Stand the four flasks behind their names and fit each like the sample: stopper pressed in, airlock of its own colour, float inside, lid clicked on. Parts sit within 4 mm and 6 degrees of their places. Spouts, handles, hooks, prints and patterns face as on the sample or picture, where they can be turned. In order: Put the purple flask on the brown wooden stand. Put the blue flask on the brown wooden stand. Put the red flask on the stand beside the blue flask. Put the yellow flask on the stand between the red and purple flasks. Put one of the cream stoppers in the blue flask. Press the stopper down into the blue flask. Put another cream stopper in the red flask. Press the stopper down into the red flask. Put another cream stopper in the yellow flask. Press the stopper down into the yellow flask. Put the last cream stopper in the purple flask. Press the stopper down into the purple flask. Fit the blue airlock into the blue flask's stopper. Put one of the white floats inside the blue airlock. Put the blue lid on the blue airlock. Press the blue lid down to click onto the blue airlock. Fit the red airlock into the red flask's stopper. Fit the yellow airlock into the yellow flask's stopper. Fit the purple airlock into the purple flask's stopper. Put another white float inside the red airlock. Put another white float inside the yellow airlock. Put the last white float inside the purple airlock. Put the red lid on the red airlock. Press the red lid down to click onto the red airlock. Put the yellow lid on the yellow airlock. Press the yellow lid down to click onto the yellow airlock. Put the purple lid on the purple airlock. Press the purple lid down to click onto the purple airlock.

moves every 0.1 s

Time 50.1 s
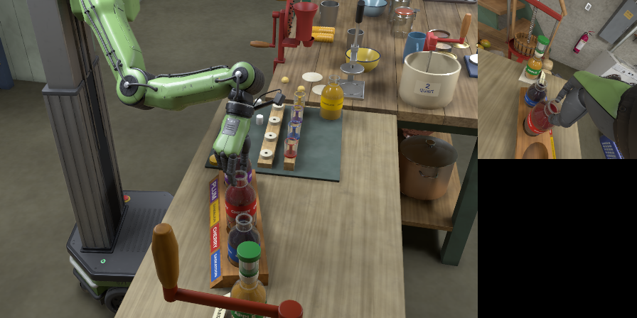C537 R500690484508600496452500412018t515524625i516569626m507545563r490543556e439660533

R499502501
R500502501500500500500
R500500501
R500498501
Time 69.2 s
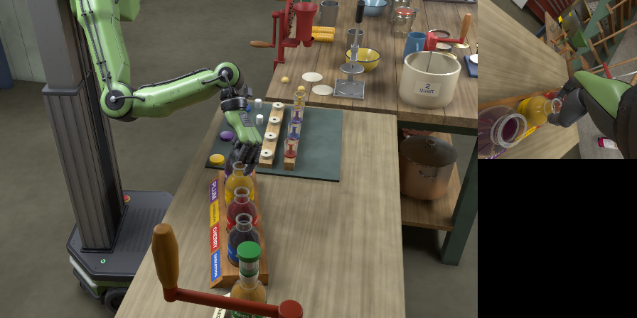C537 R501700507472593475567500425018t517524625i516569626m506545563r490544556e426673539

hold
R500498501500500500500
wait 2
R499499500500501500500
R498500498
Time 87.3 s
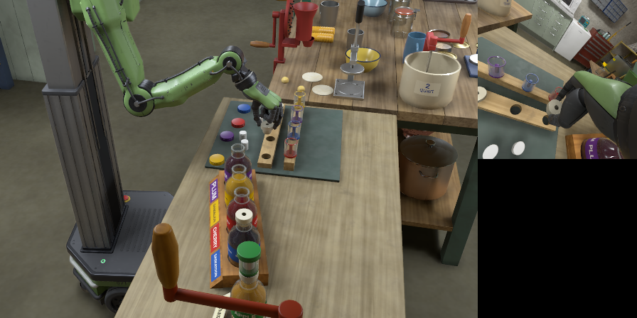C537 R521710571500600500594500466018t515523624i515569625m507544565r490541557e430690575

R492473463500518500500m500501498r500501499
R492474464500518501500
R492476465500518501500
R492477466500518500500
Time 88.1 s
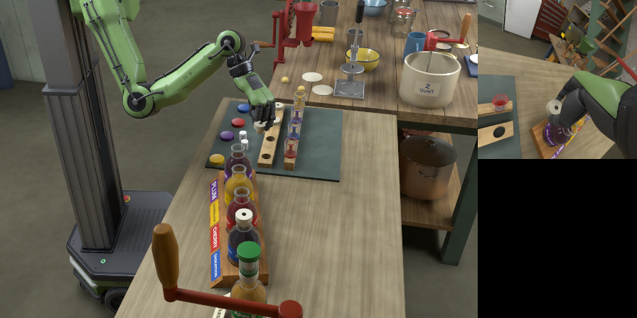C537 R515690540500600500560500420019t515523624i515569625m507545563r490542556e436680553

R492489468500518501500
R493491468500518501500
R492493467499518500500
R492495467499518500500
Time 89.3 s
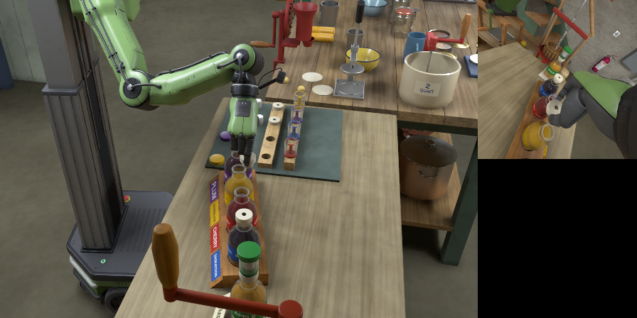C537 R505686495500600500485500401019t515523624i515569625m507545562r490542556e440662535

R490508463499512500500
R492513474500507500500
R496511487
R499505496
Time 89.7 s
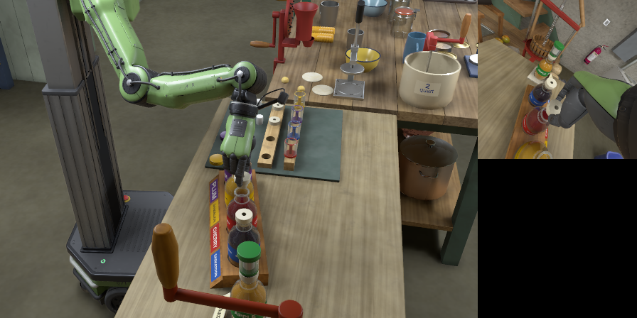C537 R502690483500600501472501404019t515523624i515569625m507545562r490542556e441658533

R499502501
R499501501499500500500
hold
hold
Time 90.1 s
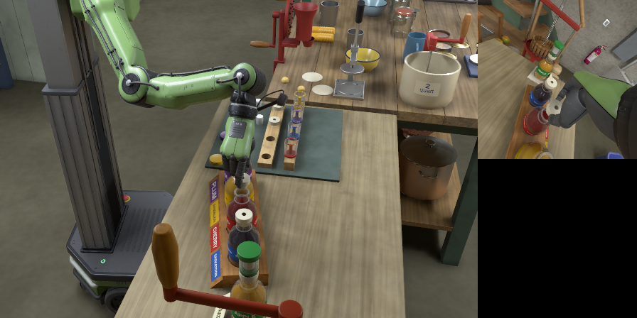C537 R502690483500600500472500404019t515523624i515569625m507545562r490542556e441659533

hold
R500505502
R500509503500499500500
R500511502
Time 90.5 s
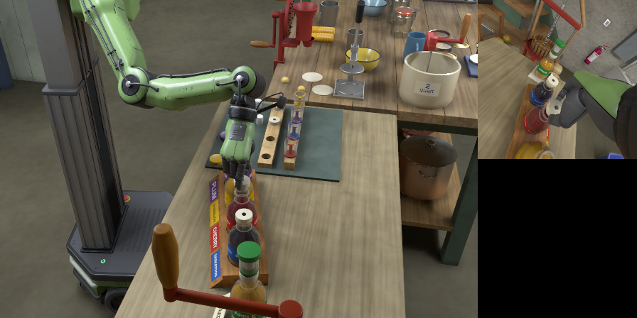C537 R502693484500600500473500404019t515523624i515569625m507545562r490542556e440660533

R500510501
R500510500500499500500
R500509500
hold
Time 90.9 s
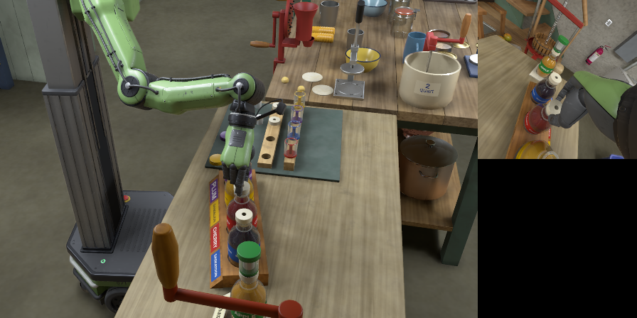C537 R502697484500600500474500403019t515523624i515569625m507545562r490542556e440661534

hold
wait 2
R501500501t500510498i501490498r500501499
R500501500t500503499i500496499r500501500
R500500500t500499500i500501500r500499500
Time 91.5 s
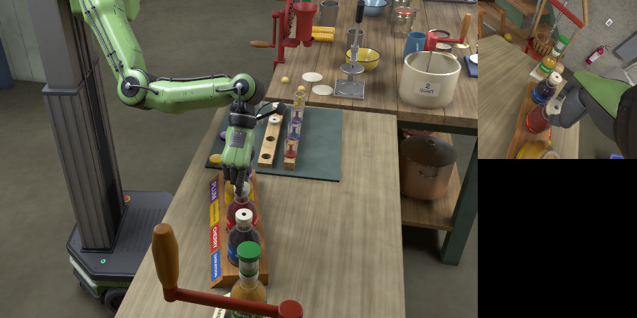C537 R502697484500600500474500403019t515523624i515570625m507545562r490543556e439661534

R500499500t500498500i500502500r500499501
R500495501t500497500i500503500
R500491501500501500500t500496500i500504500
R500489500t500496500i500505500m500499505r500499504
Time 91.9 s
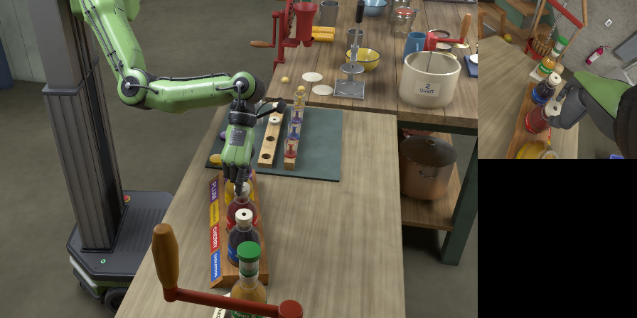C537 R502696484500600500474500403023t515520624i515572625m507545562r490542557e440661534

R500490501t500499500i500502500m500499506r500499505
R502492509500499500500m500500506r500498506
R503495517500497500500m500500506r500499505
R503499517500496500500m499500505r500500504
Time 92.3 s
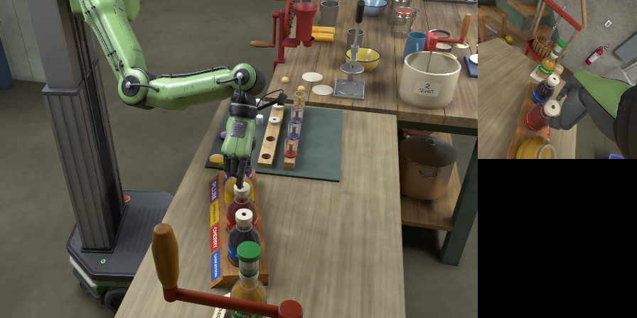C537 R503692487500600500475500403026t515519624i515575625m507544570r490540563e440661534

R502502513500496500500m499500504
R502504507m500500502
R501508502r500500501
R501511499500498500500m500500501
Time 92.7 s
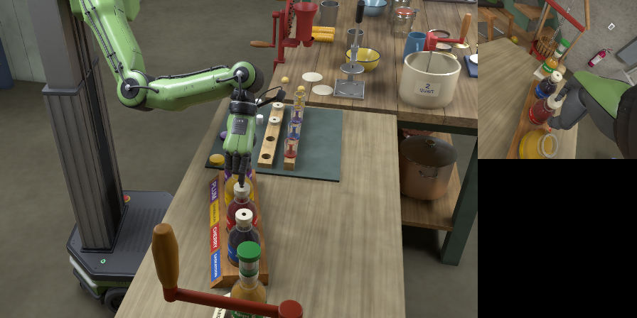C537 R503694491500600500479500402026t515519624i515575625m506544574r490541566e439663535

R501513500
R501516500500497500500
R502521500501497501500
R503521499i501501501
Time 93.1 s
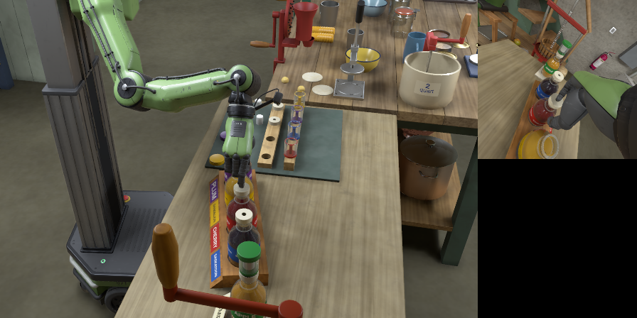C537 R503695490501600497483498401026t515519624i514575624m506544574r490540566e437664535

hold
hold
Ri501502502
R505519501i501503502
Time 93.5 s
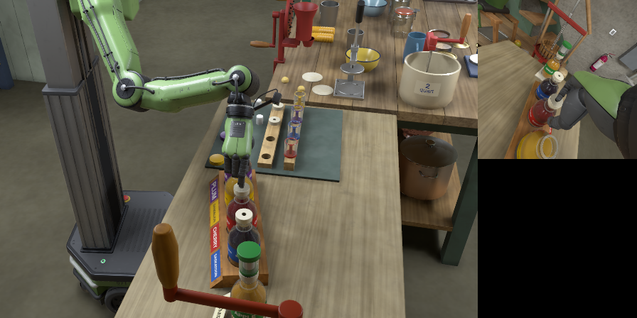C537 R503695490501600496484497401025t515519624i515573624m506544574r490540566e436664535

R504513501504502501500
R504507501504503501500i500504502
R504499500504504501500
R503491501503504501500i499504501
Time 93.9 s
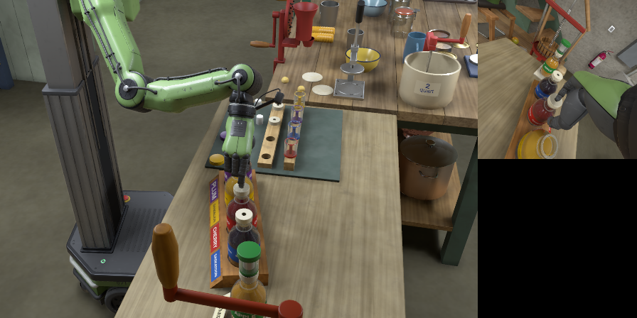C537 R503694490500600499480499402026t515519624i516576626m506544574r490540566e437664535

R503484501i499504501
R502480501501502500500i500500499
R501486501i500498499
hold
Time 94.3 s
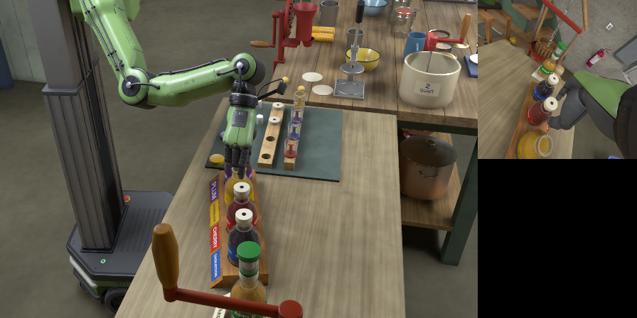C537 R503688491500600500478500403026t515519624i515576626m506544574r490540566e440661534

hold
hold
hold
hold
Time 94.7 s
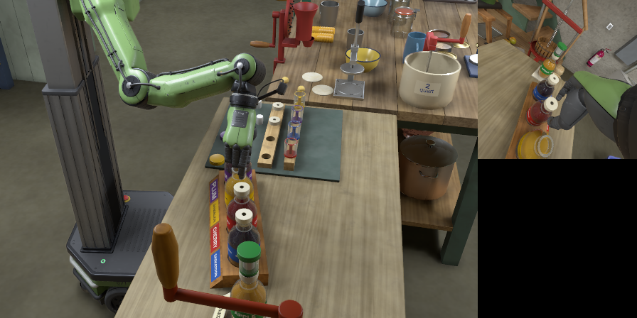C537 R503688490500600500478500403026t515519624i515576626m506544574r490540566e440661534

hold
R500501501
hold
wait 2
B500500505
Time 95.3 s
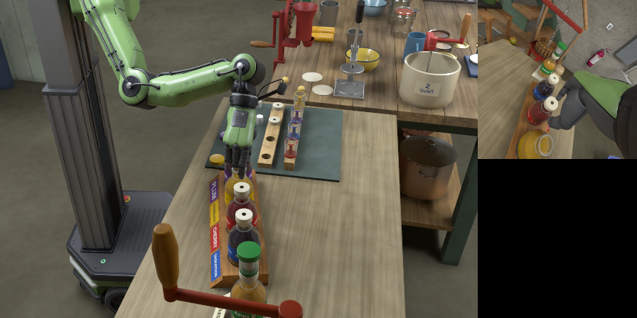C537 R503688491500600500478500403026t515519624i515576626m506544574r490540566e440661534

B500500519
R501500501 B500500538
B500500552
R502500502499499500500 B500500556
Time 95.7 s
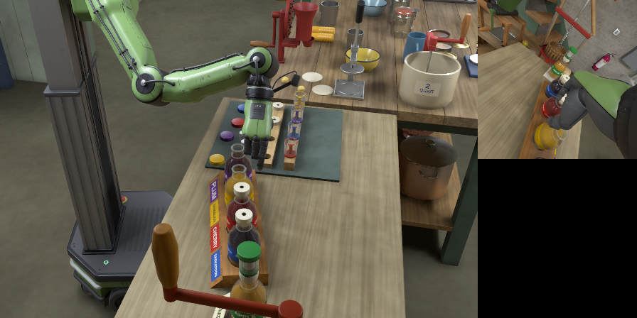C537 R514688499500600501485501401026t515519624i515576626m506544574r490540566e450661540

B500500549
R499499500500500500500 B500500533
R498499499 B499500514
R499500498 B490500501
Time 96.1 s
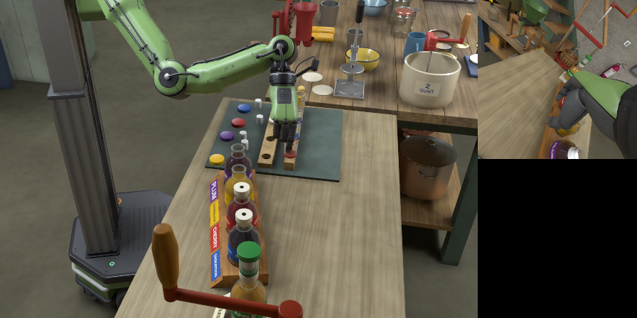C537 R530688517500600500498500400026t515519624i515576626m506544574r490540566e459661547

B475500497
B459500498
B449500499
B444500499
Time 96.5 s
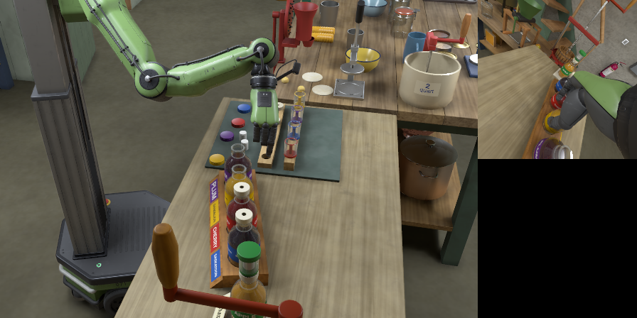C537 R515688513500600500498500400026t515519624i515576626m506544574r490540566e444661544

B446500499
B454500500
B467500500
B483500500
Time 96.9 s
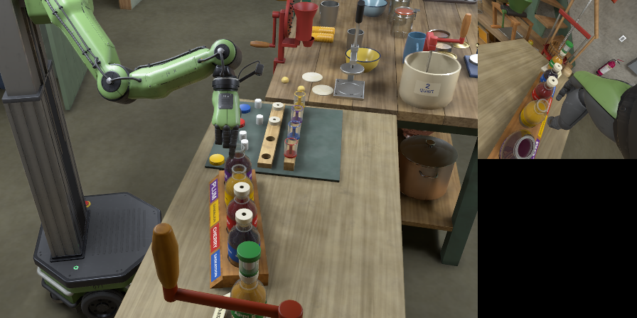C537 R495688510500600500497500400026t515519624i515576626m506544574r490540566e425661541

hold
hold
hold
hold
